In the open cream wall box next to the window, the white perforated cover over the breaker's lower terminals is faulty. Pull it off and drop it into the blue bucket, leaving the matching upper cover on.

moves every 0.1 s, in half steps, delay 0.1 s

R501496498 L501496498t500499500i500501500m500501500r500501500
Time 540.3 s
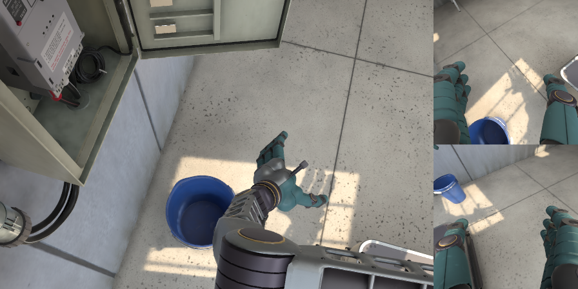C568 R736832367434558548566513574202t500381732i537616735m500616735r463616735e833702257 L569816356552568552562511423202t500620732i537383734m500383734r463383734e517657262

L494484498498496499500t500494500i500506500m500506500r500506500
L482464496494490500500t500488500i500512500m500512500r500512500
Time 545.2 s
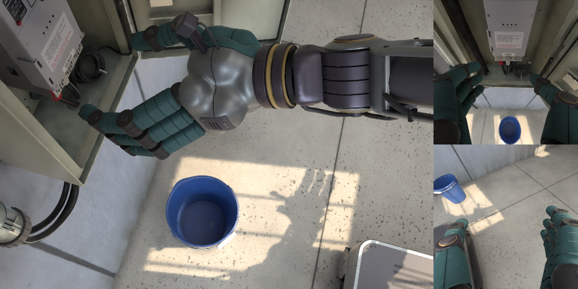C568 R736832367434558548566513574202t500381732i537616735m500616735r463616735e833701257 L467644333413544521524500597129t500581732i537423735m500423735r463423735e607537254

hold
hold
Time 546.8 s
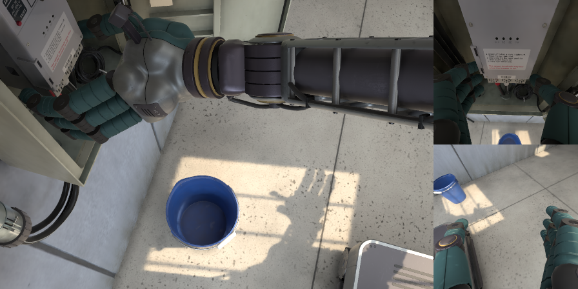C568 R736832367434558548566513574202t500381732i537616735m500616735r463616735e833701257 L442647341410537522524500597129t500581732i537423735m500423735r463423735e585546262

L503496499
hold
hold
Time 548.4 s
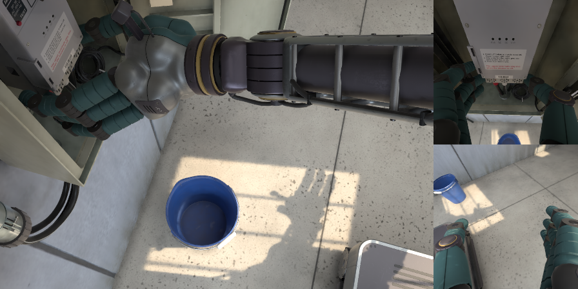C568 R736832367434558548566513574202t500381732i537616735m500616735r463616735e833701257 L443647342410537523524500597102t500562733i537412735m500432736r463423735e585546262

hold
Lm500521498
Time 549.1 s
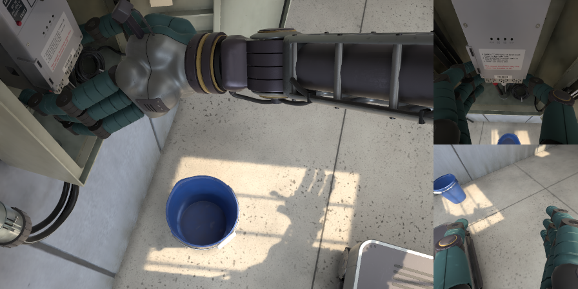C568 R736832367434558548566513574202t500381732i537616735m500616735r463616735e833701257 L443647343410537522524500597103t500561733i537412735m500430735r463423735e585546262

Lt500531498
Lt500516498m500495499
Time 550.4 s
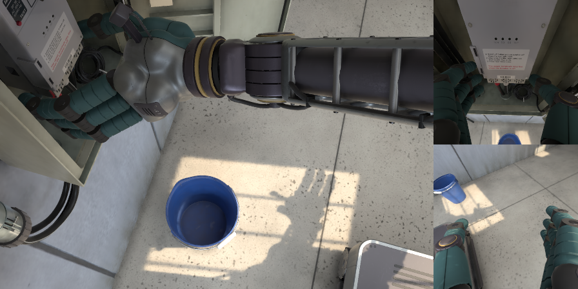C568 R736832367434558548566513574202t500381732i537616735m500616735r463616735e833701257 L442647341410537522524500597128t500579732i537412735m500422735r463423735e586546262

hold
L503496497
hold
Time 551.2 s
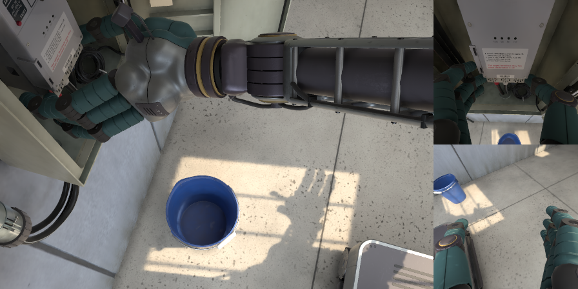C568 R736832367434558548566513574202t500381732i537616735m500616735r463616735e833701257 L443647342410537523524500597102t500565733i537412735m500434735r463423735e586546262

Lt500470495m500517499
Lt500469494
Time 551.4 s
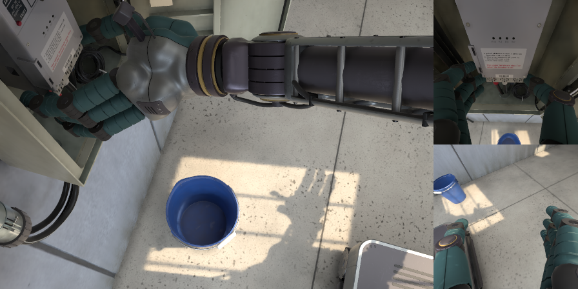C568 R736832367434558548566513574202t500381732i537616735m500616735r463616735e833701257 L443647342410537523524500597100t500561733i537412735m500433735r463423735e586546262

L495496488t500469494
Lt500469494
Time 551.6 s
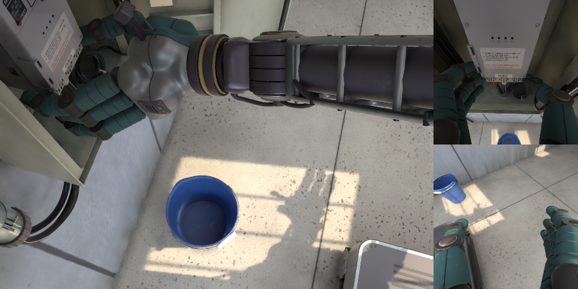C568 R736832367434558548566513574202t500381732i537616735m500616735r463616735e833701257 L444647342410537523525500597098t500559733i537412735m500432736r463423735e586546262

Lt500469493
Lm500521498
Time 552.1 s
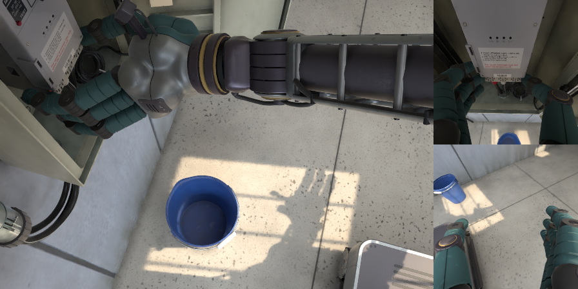C568 R736832367434558548566513574202t500381732i537616735m500616735r463616735e833701257 L444647343410537523525500597098t500556733i537412735m500430735r463423735e586546262

L491496470
L490496465
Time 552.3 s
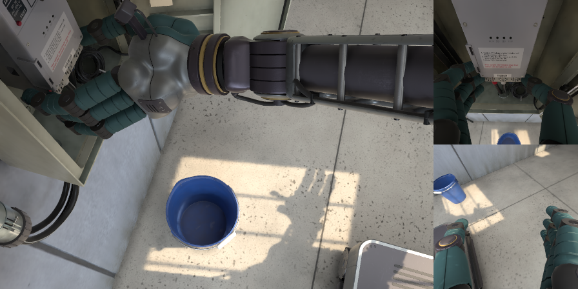C568 R736832367434558548566513574202t500381732i537616735m500616735r463616735e833701257 L444647343410537524525500597097t500557733i537412735m500431735r463423735e586546262

L489496461m500521499
hold
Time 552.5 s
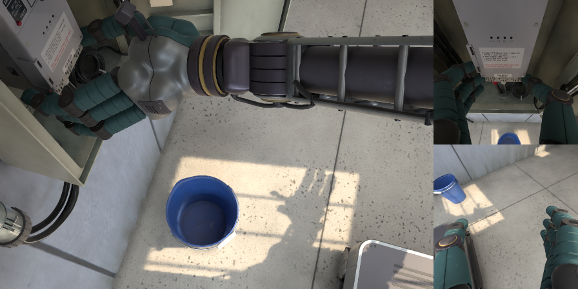C568 R736832367434558548566513574202t500381732i537616735m500616735r463616735e833701257 L444647342410537524526500597097t500557733i537412735m500432735r463423735e587545261

hold
hold
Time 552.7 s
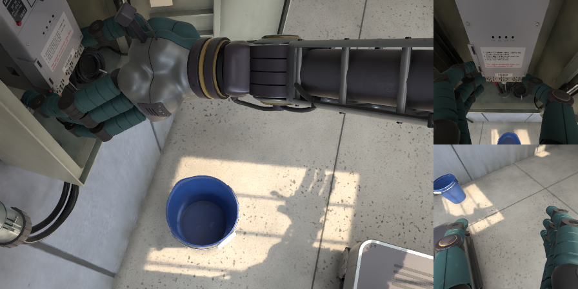C568 R736832367434558548566513574202t500381732i537616735m500616735r463616735e833701257 L444647342411537524526500597097t500558733i537412735m500433736r463423735e587545261

L490494478
L494494487
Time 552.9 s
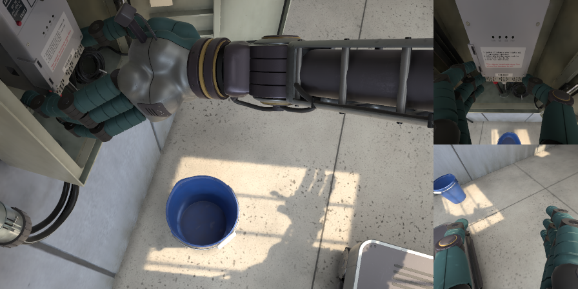C568 R736832367434558548566513574202t500381732i537616735m500616735r463616735e833701257 L444647342410537524526500597097t500558733i537412735m500433736r463423735e587545261

L497496495
L499496502
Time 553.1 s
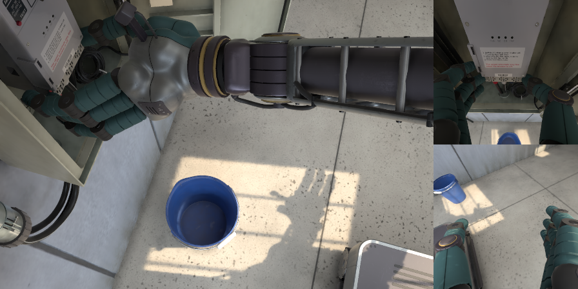C568 R736832367434558548566513574202t500381732i537616735m500616735r463616735e833701257 L444647342410537524525500597097t500557732i537412735m500432736r463423735e587545261

L503496503
R501498498 L506496502
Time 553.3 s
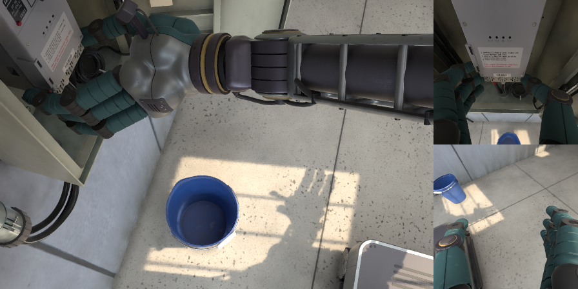C568 R736832367434558548566513574202t500381732i537616735m500616735r463616735e833701257 L444647344410537523525500597097t500553732i537412735m500427736r463423735e586546262

L509496497
L513496492m500527498
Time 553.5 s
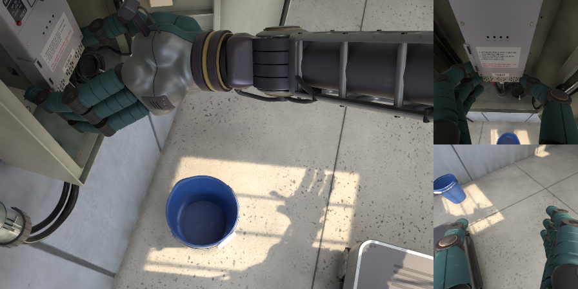C568 R736832367434558548566513574202t500381732i537616735m500616735r463616735e833701257 L445647344410537523524500597097t500551732i537412735m500425736r463423735e586546262

R503496499 L521494492t500477494
R501496498 L526494490t500479495m500530498
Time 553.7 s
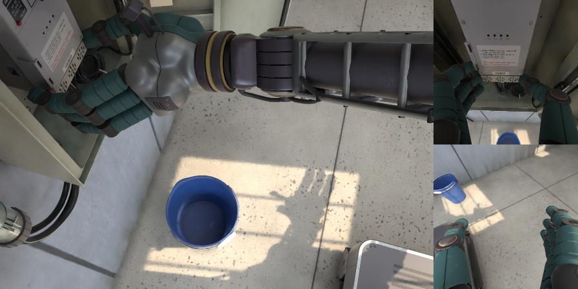C568 R736832367434558548566513574202t500381732i537616735m500616735r463616735e833701257 L446647343410537522524500597097t500549731i537412735m500423736r463423735e586545262

L531494489
L534496486
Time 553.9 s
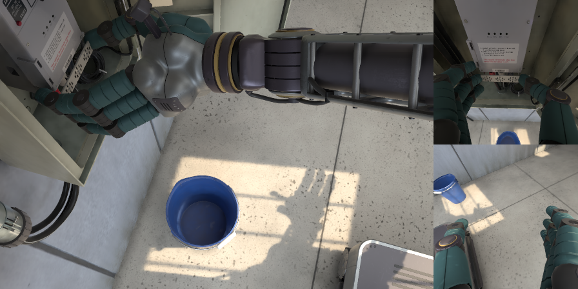C568 R736832367434558548566513574202t500381732i537616735m500616735r463616735e833701257 L449647343410537522524500597097t500549731i537412735m500423736r463423735e588545261

L535496488
L535498490
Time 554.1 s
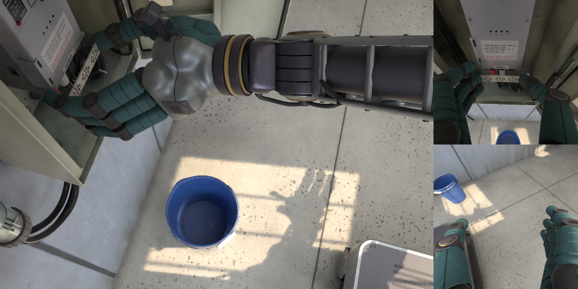C568 R736832367434558548566513574202t500381732i537616735m500616735r463616735e833701257 L454647342410537522524500597097t500549731i537412735m500423736r463423735e591543260

L528496490
L520496490
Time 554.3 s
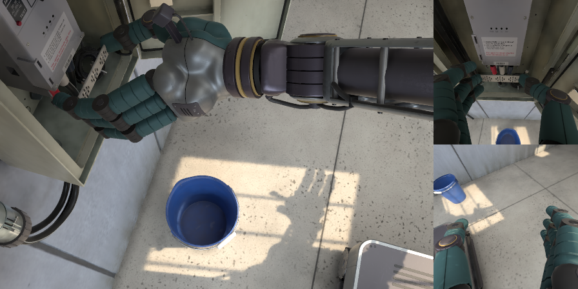C568 R736832367434558548566513574202t500381732i537616735m500616735r463616735e833701257 L456647341410537522524500597097t500549731i537412735m500423736r463423735e592543259

L511496493
hold
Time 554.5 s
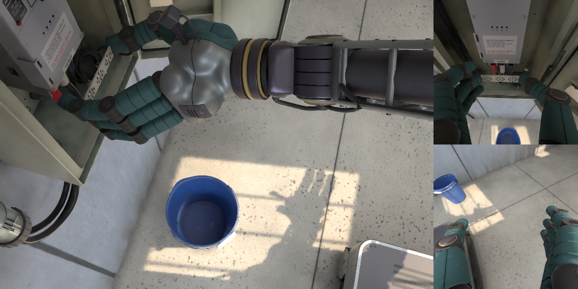C568 R736832367434558548566513574202t500381732i537616735m500616735r463616735e833701257 L458647340410537522524500597097t500549731i537412735m500423736r463423735e594542259

hold
hold
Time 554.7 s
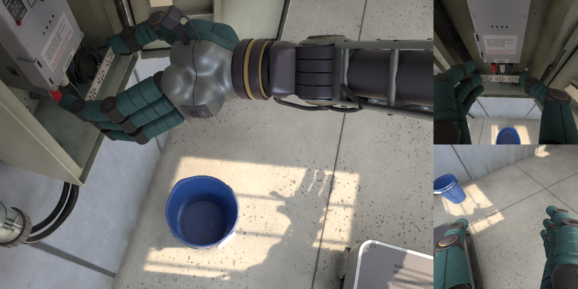C568 R736832367434558548566513574202t500381732i537616735m500616735r463616735e833701257 L458647341410537522524500597097t500549731i537412735m500423736r463423735e594542259

L522504490498502499500
R503498499 L543518484
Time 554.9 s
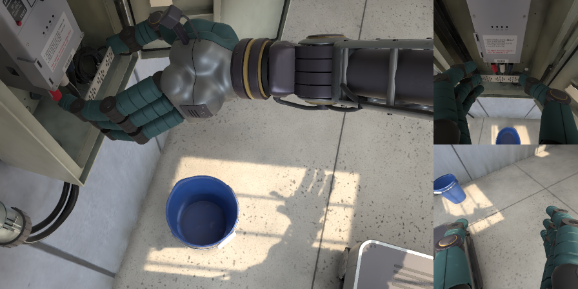C568 R736832367434558548566513574202t500381732i537616735m500616735r463616735e833701257 L459648340410538522524500597097t500549731i537412735m500423736r463423735e595542258

L557546479496502499500
L559576479
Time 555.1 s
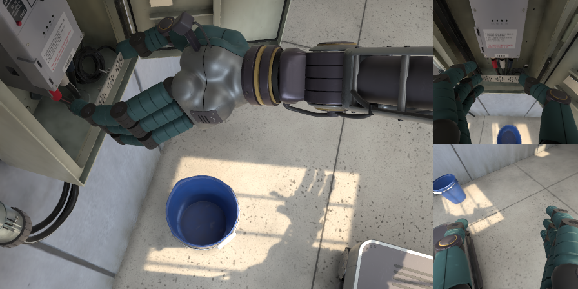C568 R736832367434558548566513574202t500381732i537616735m500616735r463616735e833701257 L463650339410537523525501597097t500549731i537412735m500423736r463423735e596541258

L550600481495502496500
L542610482495502496500
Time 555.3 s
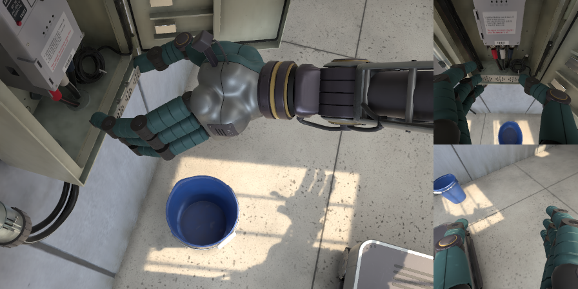C568 R736832367434558548566513574202t500381732i537616735m500616735r463616735e833701257 L470659337411538523525502597097t500549731i537412735m500423736r463423735e595542258

L532612485496502494500
R500496500 L531612489496502494500
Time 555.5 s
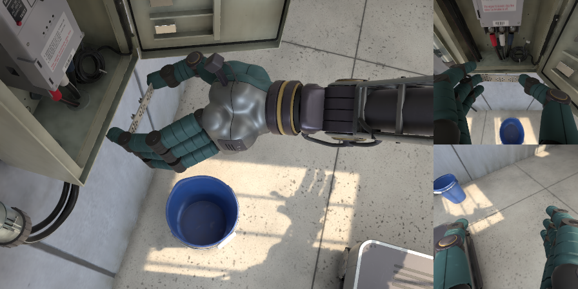C568 R736832367434558548566513574202t500381732i537616735m500616735r463616735e833701257 L474673335411540523527504596097t500549731i537412735m500423736r463423735e587546263

L526612492496504494500e420548533
L521614492496504492500
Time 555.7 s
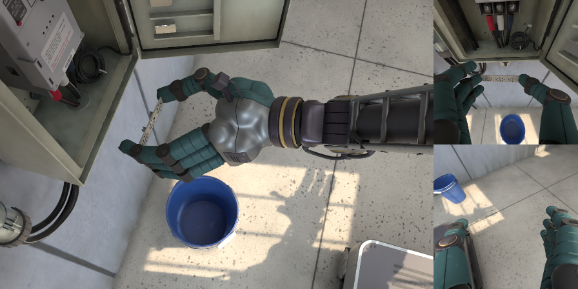C568 R736832367434558548566513574202t500381732i537616735m500616735r463616735e833701257 L477685335412542523528505596097t500549731i537412735m500423736r463423735e579550267

L515614492496504492500
L513614498496506492500
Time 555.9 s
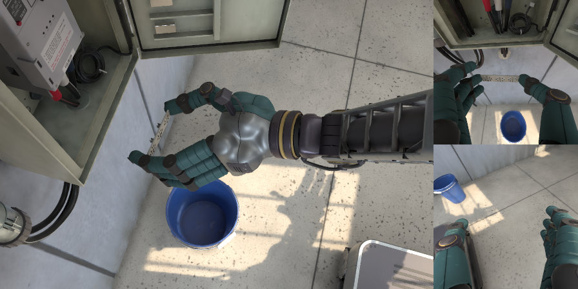C568 R736832367434558548566513574202t500381732i537616735m500616735r463616735e833701257 L478694334413544523529506596097t500549731i537412735m500423736r463423735e574553268

L513612498496504492500
L511612497499504491500
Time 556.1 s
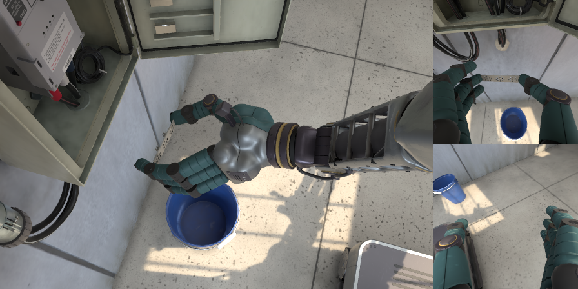C568 R736832367434558548566513574202t500381732i537616735m500616735r463616735e833701257 L479709334415546524531507595097t500549731i537412735m500423736r463423735e562564274

L511612499499506491500e420584527
L507612498498506493500e421590523
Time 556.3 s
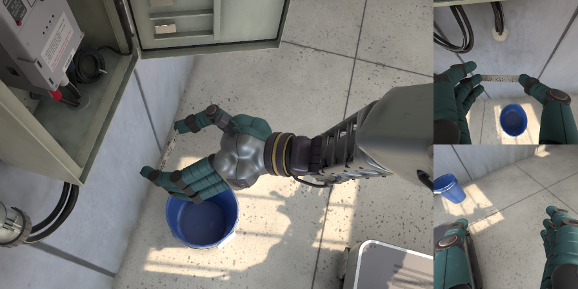C568 R736832367434558548566513574202t500381732i537616735m500616735r463616735e833701258 L480718334416548525532506595097t500549731i537412735m500423736r463423735e558568275

L504612499498504493500e427594523
L506612502501504492500
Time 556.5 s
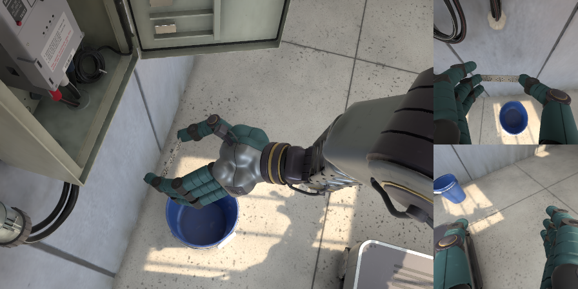C568 R736832367434558548566513574202t500381732i537616735m500616735r463616735e833701257 L481730334418550526534506594097t500549731i537412735m500423736r463423735e550577278

L506610502500506494500
R501496498 L506612500500506494500
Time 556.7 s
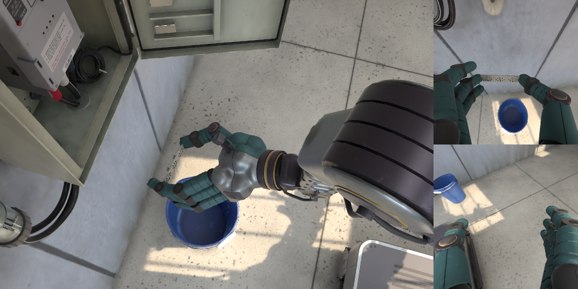C568 R736832367434558548566513574202t500381732i537616735m500616735r463616735e833701257 L481742335419552527535506594097t500549731i537412735m500423736r463423735e543587280

L504612499500506494500
L506612500498506493500
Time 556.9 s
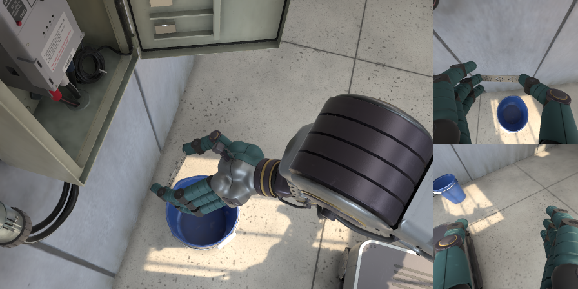C568 R736832367434558548566513574202t500381732i537616735m500616735r463616735e833701257 L482757336421554529537505593097t500549731i537412735m500423736r463423735e535602284

L504612499498506493500e459602510
L506610502500506494500e462604507
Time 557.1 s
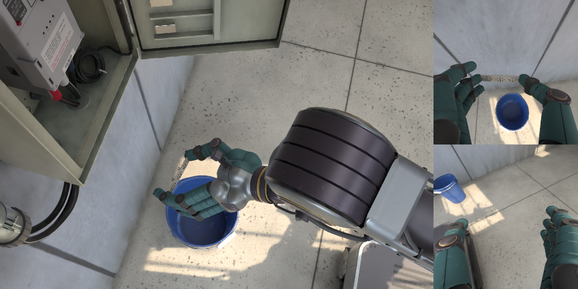C568 R736832367434558548566513574202t500381732i537616735m500616735r463616735e833701257 L482766336422555530539505592097t500549731i537412735m500423736r463423735e532607285

L504610499500504494500e468604507
L506610500500506494500e477604507
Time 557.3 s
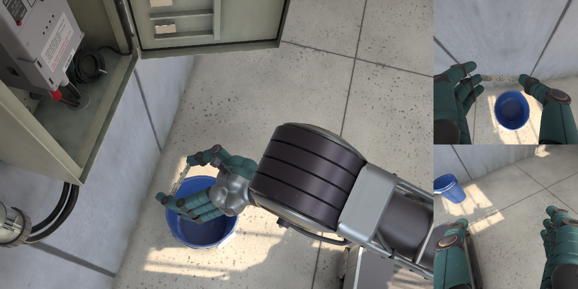C568 R736832367434558548566513574202t500381732i537616735m500616735r463616735e833701257 L483778336423556531541504591097t500549731i537412735m500423736r463423735e528618286

L506612502499506496500e480604504
L504612499499506496500e484604503
